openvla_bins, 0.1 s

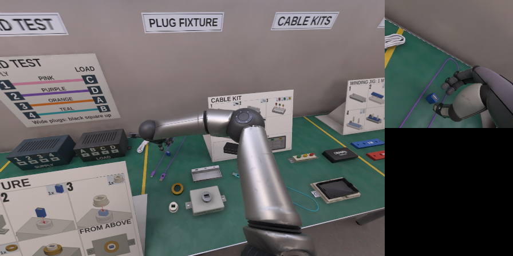R -127 88 652, -5 78 62, 36 -57 74, 24, tips 12 21 104, 20 58 106, 5 58 105, -8 34 56. Base. Camera 1357, 0 -77 -64

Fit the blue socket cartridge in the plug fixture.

130 128 129 129 131 128 77 128 128 128 128 128 128 128 128 128 128 128 128 128 128 128
